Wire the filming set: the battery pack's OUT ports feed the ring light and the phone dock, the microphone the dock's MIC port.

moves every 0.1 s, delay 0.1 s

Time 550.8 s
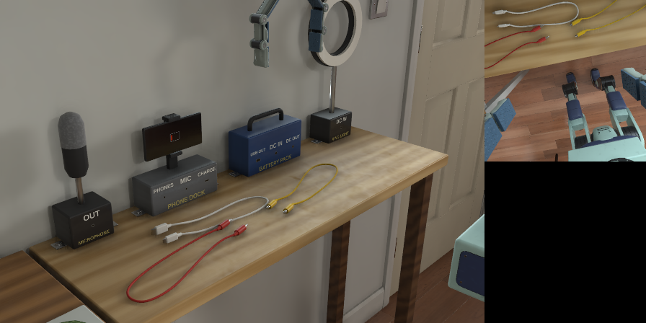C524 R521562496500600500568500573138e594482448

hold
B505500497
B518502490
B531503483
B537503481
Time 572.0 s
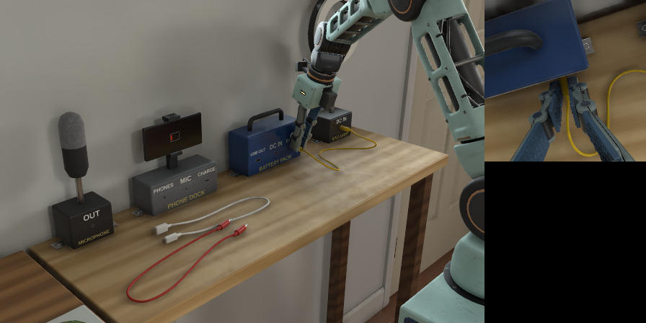C524 R536634581479595523575500566011e572532488

R502499498
hold
hold
R501500498499500500515
hold
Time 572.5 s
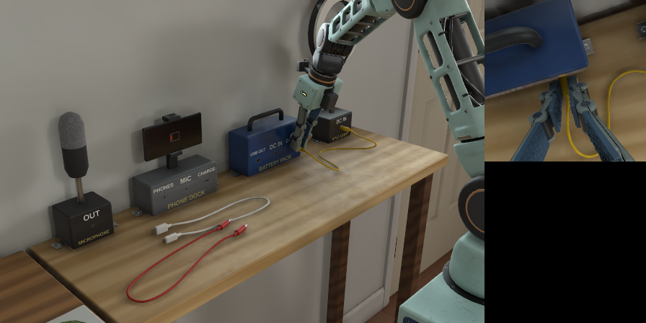C524 R536634581478594525575500566011e573531486

hold
hold
R501494497
R501483492
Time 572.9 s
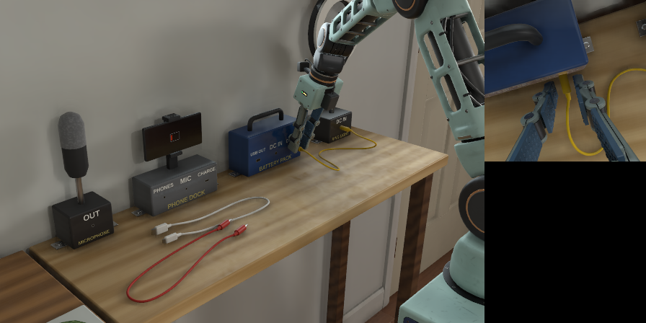C524 R536634580478594524575501566026e573531486

R493478480501497500500
R479482464500491500500
R467489453500483500500
R462494451500475500500
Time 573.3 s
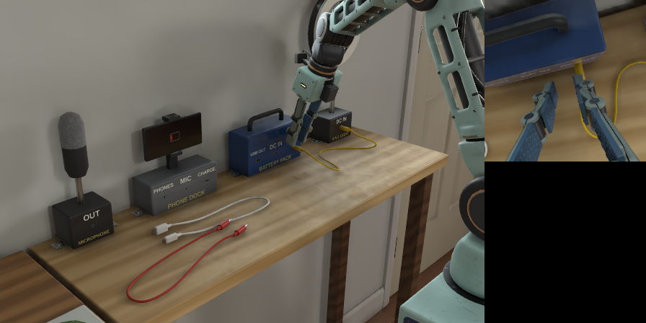C524 R532626571476594524571500571026e576526479

R460497451500471500500
R459499452499469500500
R458499452499468500500
R458498454499468500500
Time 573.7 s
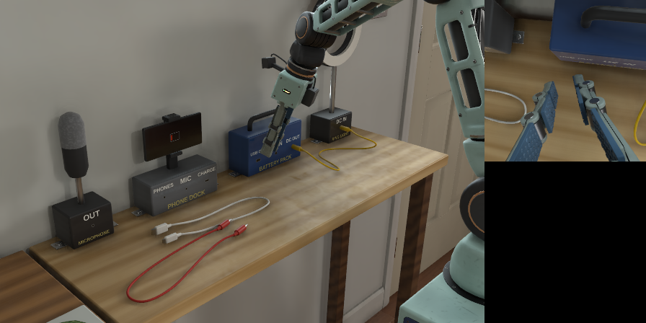C524 R514625551469594513537500593026e578524473

R458498454500469501500e488504499
R458498455500469501500
R457500453499468501500
R457502454499468500500
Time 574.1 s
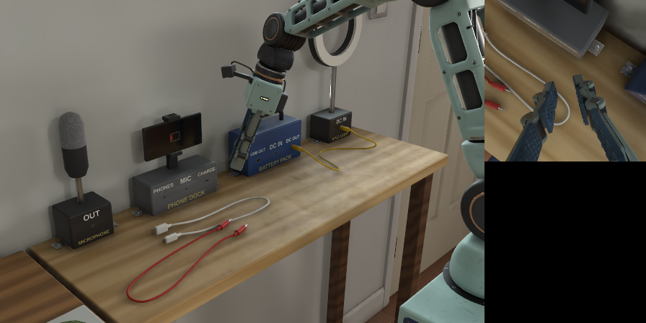C524 R496624531467594497490499600026e573525472

R458504455499470500500
R458506453499471501500
R462508457500477501500
R466508462500486501500
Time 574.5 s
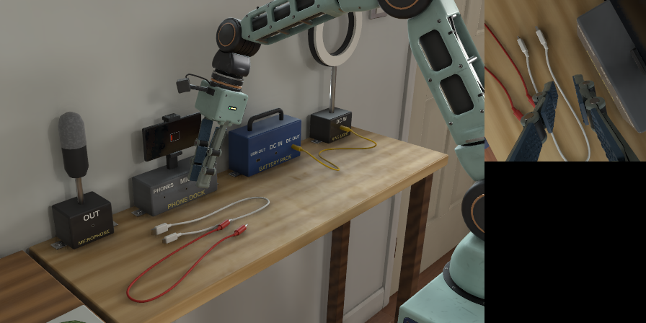C524 R476625511472594482446501584026e563530476

R472506468500493501500
R480504478
R487502487
hold
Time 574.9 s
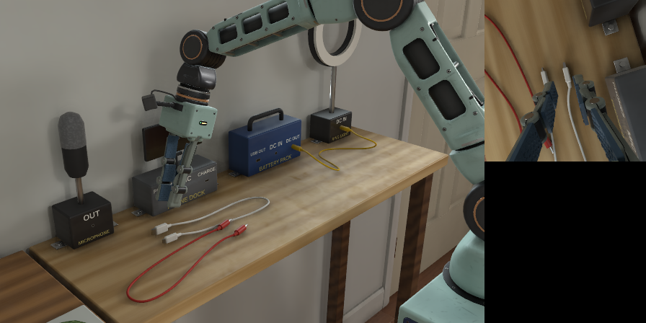C524 R464628498474594478435500576026e556534475

R499501499
hold
hold
R501504499502500502497
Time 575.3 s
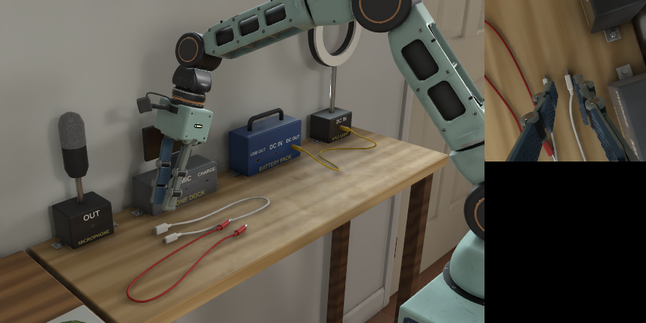C524 R462629497474594478435500576026e555535474

R501509497505500504492
R501513495509500508500
R502516495512500511500
R503516495512501511500
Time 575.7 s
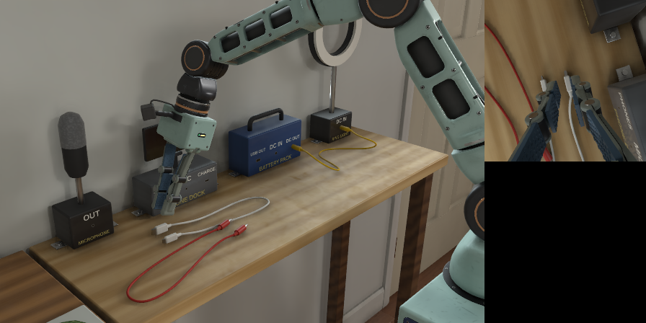C524 R462632496468594485436490576018e558532472

R502514496509501508500
R501511498505500504500
R501509500
R499506501502500501500
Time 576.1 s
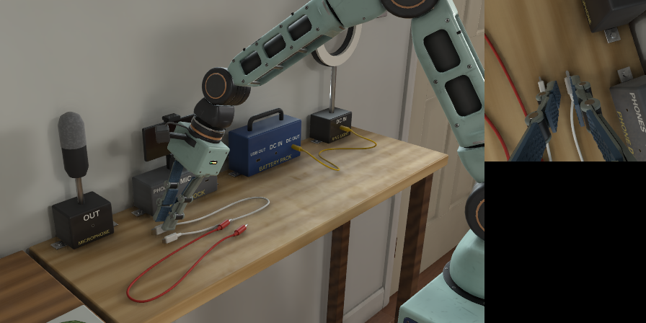C524 R463638494457590498438473574018e562528467

R498503501503500502500
R498504502504500503500
R498504502504500504497
R498505502504500504500
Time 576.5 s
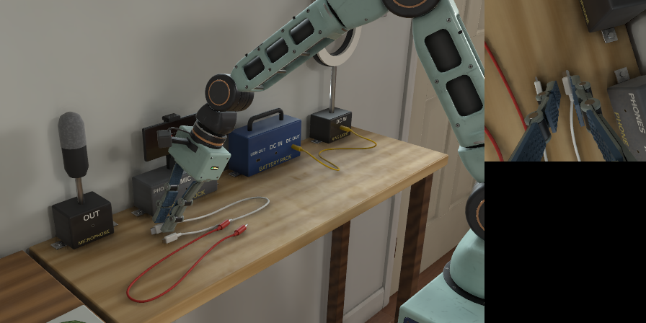C524 R463639495454589502439467572018e563528467

R499505501
R499507501496500496500
R498507501490500491500
R498508501486500488500e480515514
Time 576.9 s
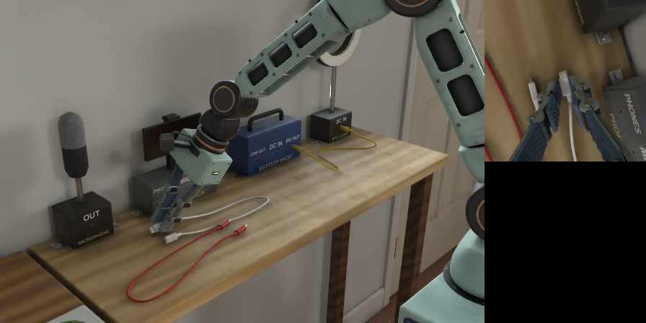C524 R462640496452587504440463572016e562528467

R498507501485500487500
R498506502486500487500
R498506503487500488500
R498505502492500493500
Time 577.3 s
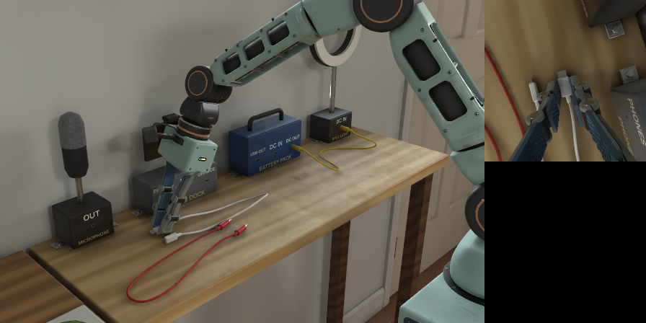C524 R461642497468594485436490576016e553535474

R499504501497500498492
R500503500500500500492
R500503500500500500492
hold
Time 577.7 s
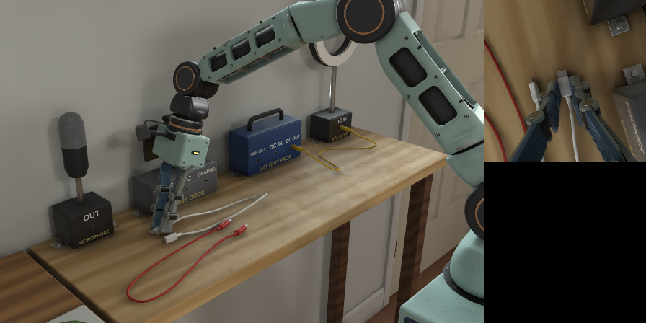C524 R461642497474594478436500577015e550539477

hold
R500503500500500500500
hold
hold
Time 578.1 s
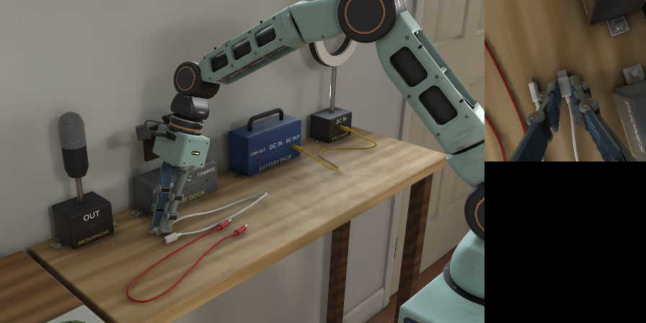C524 R461642497473594478436500577015e550539477

R505492504
R512481510500503500500
R524472519500512500500
R533472526500522499500
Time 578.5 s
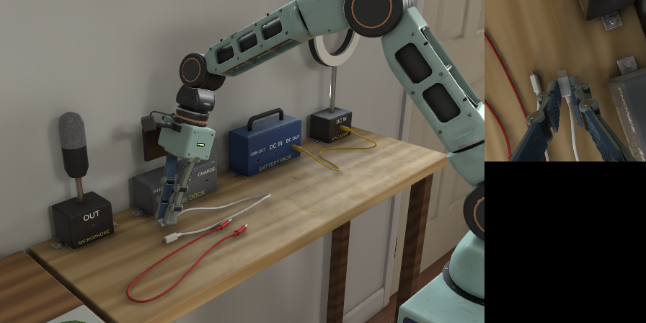C524 R464637500472594479439499579015e553537477

R537479530499529499500
R537488531499532499500
R538494531500533499500
R538495530501533499500
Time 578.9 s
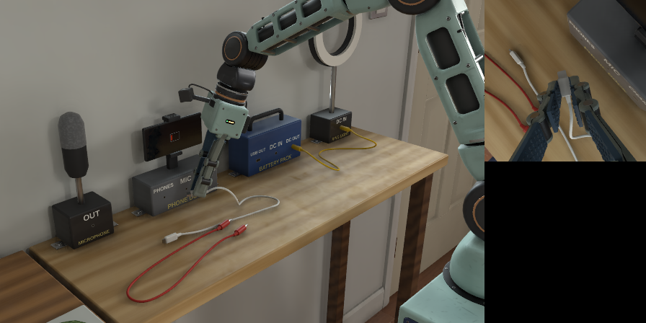C524 R481629513466594492479501598015e566527471

R538497530501533499500
R538499531500533499500
R539502531500533499500
R539504532500533499500
